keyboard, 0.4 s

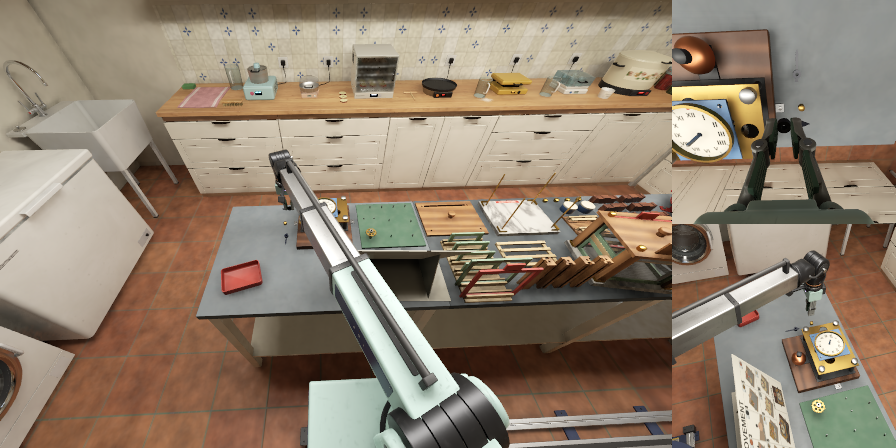R -203 748 789, 0 100 0, -100 0 -5, 17. Base. Head -2 48. Camera 900, 0 74 67, 100 0 0

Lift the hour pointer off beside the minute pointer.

> a17 f80 s4 x17
